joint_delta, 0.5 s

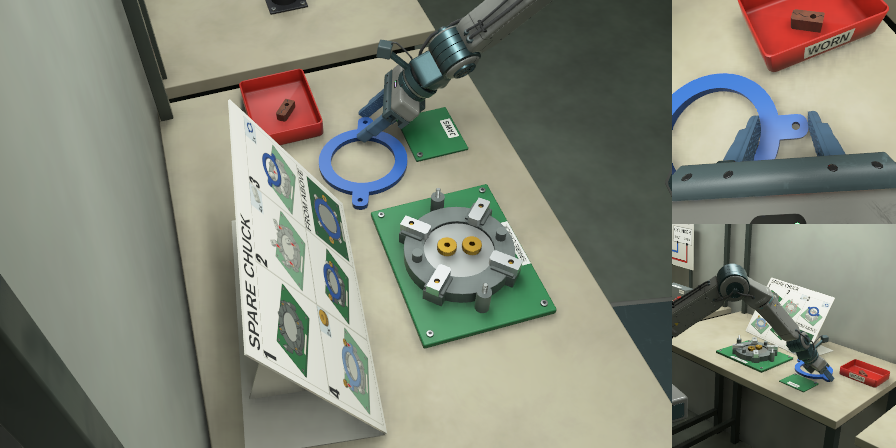R joints 41 46 21 95 -62 0 -141, 706 -263 18, 68 -10 -72, -15 -99 0, 54. Torso joints 482. Base. Camera 781 741 938, 0 -64 -77, -100 8 -6

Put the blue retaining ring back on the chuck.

R643478717515505623417490 B500500500
